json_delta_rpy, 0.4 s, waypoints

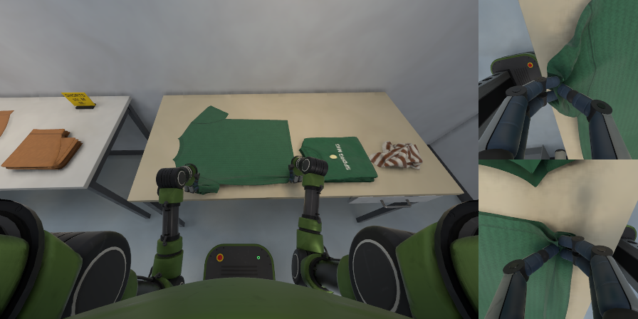R 495 -276 819, 0 0 -100, -98 -21 0, 0, tips 0 -8 142, 12 9 144, -12 9 145. L 420 208 872, 0 0 -100, 96 -27 0, 0, tips 0 6 142, 12 -6 144, -12 -5 143. Base. Head 0 57. Camera 102 0 1606, 54 0 -84, 0 -100 0

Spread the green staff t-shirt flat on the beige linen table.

{"right": {"position": {"x": -5.3, "y": -2.0, "z": 0.0}, "grip": 0.25, "thumb": {"thumb_x": 0.0, "thumb_y": -16.7, "thumb_z": 4.1}, "index": {"index_x": 0.0, "index_y": 14.3, "index_z": 2.3}, "middle": {"middle_x": 0.0, "middle_y": 13.1, "middle_z": 2.0}}, "left": {"position": {"x": -0.1, "y": 0.0, "z": 0.1}, "thumb": {"thumb_x": 0.0, "thumb_y": -20.4, "thumb_z": -12.2}, "index": {"index_x": 0.0, "index_y": 16.3, "index_z": -8.4}, "middle": {"middle_x": 0.0, "middle_y": 15.3, "middle_z": -8.1}}, "base": {"forward": -0.1, "left": -0.2, "turn_left": 0.0}, "head": {"pan": -0.1, "tilt": 0.1}}
